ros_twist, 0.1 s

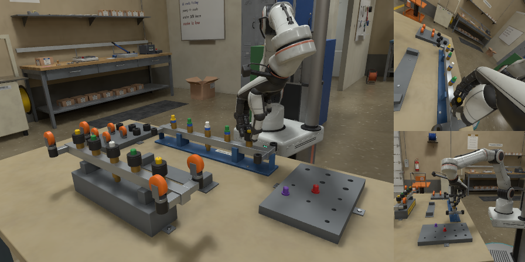R 488 277 109, 4 -2 -100, -31 -95 1, 24, tips 21 44 176, 34 89 178, 9 88 178, -14 60 83, -31 58 75. Base. Camera 1085 815 402, -56 -76 -33, -79 61 -5

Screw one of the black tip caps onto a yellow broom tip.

twist: {linear: {x: 0.008, y: 0.005, z: -0.005}, angular: {x: 0.03, y: -0.01, z: -2.03}}
gripper: {position: 0.009}
thumb: {thumb_x: 0.005, thumb_y: 0.038, thumb_z: -0.005}
index: {index_x: -0.007, index_y: -0.020, index_z: -0.003}
middle: {middle_x: 0.001, middle_y: -0.010, middle_z: -0.006}
ring: {ring_x: 0.000, ring_y: 0.000, ring_z: 0.000}
little: {little_x: 0.000, little_y: 0.000, little_z: 0.000}
cmd_vel: {linear: {x: 0.000, y: 0.000}, angular: {z: 0.00}}
